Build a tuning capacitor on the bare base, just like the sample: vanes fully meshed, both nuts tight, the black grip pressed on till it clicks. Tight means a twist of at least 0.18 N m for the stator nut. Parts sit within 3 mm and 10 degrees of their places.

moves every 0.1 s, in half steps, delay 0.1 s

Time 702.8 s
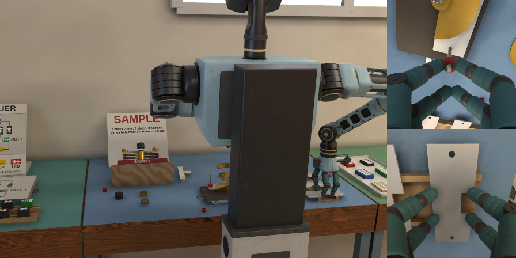C516 R625668629500600500519499402034t519476631i519527631m481526631r481476631e667563590 L553652639508600504456500590010t518511630i519485630m481494628r481506628e477586613

hold
hold
L498498498
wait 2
L498510500
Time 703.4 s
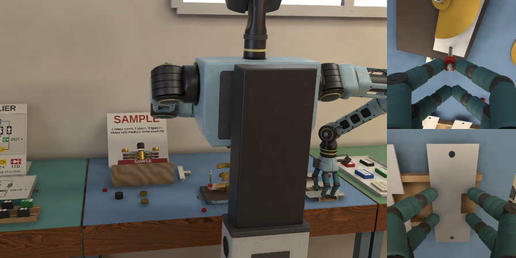C516 R625668629500600499519499402034t519476631i519527631m481526631r481476631e667563590 L554652639508600504456500590010t518511630i519485631m481494628r481506628e477586613

L498520500
L498534498
L498542498
L498546500
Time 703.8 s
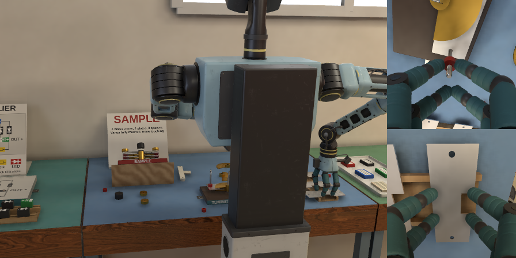C516 R625668629500600500519499402034t519476631i519527631m481526631r481476631e667563590 L554655639508600504456500590010t519511630i519485631m481494628r481506628e478587612

L496544497
L498534500
L498524498502500500500
L498514498
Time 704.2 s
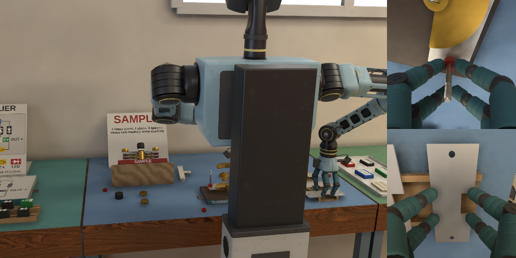C516 R625668629500600500519499402034t519476631i519527631m481526631r481476631e667563590 L553662640508600503456500590010t518511630i519485631m481494628r481506628e479590611

hold
hold
hold
Rt500512496i500479493m500478493r500519493 Lt500496499i500506498m500503499r500498499
Rt500514495i500475491m500475491r500522492 L498498500t500501500i500500501m500500499r500499500
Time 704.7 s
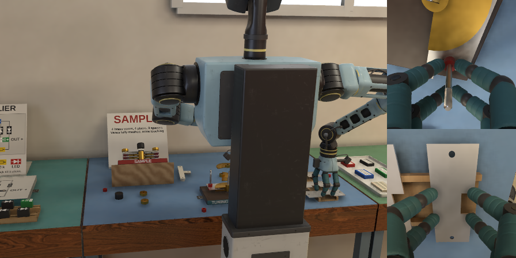C516 R625668629500600500519499402034t519476631i519527631m481526631r481476631e667563590 L553663639508600504456500590010t518511630i519485631m481494628r481506628e479591611

R498490500t500515495 Lt500502500i500498500m500498500r500502500
R496474499 Lt500504500i500496500m500496500r500504500
R480450500 L498496498t500508500i500493499m500491501r500509501
R457430502 L498490498i500493500m500490502r500510502
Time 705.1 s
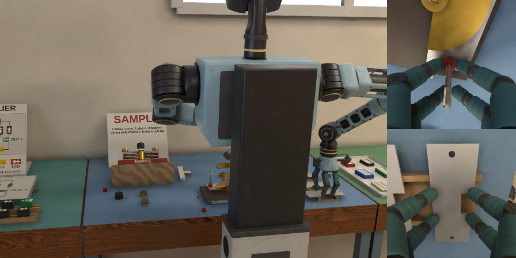C516 R625667629500600499519499402034t519476631i519527631m481526631r481476631e667562589 L553663640508600504456500590014t518513630i519482631m481492628r481508628e479591611

R428422502 L499474496m500491502r500509502
R405420506 L498452498i500501501m500494502r500506502
R387430506 L497422495m500496501r500504501
R374438508 L490396490500502500500t500501501i500503500
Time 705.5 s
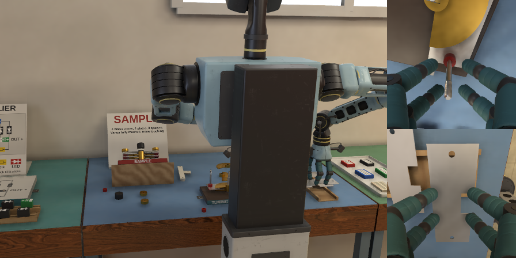C516 R616655630500600500519500402034t519476631i519527631m481526631r481476631e667561589 L553660639508600504456500590027t518520630i519476631m481482630r481518630e478590611

R368448509 L469392461500512500500
R364456510e445544612 L445406428500526500500
R362464508e430542617 L420440399500536502500r500501500e404466489
R360470507e416540618 L405474379498542502500e395480473
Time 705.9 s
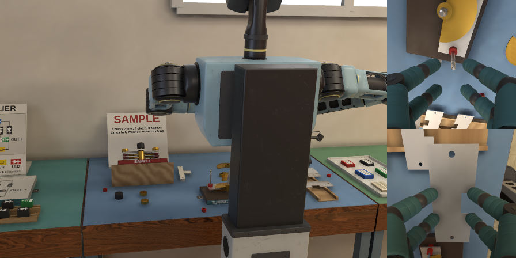C516 R596646632500600500519500402034t519476631i519527631m481526631r481476631e662568603 L550644635508600504461499592026t518521631i519479631m481480631r481520631e471583613

R360478507e402538613 L401506372498544502500
R360484509 L401532370498544502500
R360490509 L404554375498542502500
R360496509 L409572382496538501500
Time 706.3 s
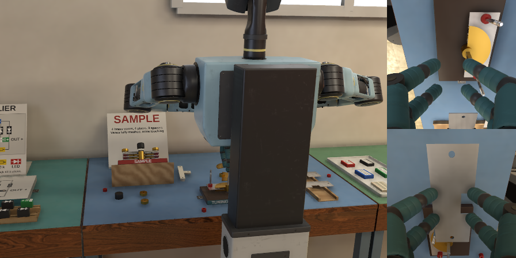C516 R573643633501600499519499402034t519476631i519527631m481526631r481476631e647574622 L535642616509600503483498599026t518521631i519479631m481480631r481521631e454581608

R368506507 L419584394496532501500
R379512505 L433588414498526502500
R405516504 L452578435
R430516503 L470564457500510502500
